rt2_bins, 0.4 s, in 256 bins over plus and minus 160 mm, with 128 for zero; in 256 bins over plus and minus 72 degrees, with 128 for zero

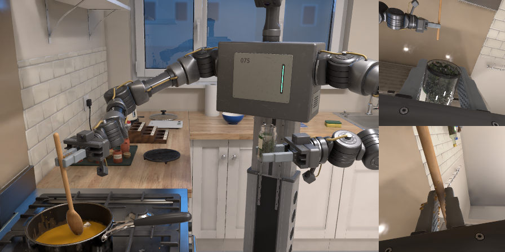R 806 -251 1195, 98 21 -4, -21 98 0, 11. L 532 156 1208, 60 -80 -4, 80 60 0, 42. Base. Camera 1323 410 1496, -83 -49 -26, -51 86 1

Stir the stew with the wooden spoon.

0 133 141 184 128 128 128 255 128 128 128 128 128 128 179 128 128 128
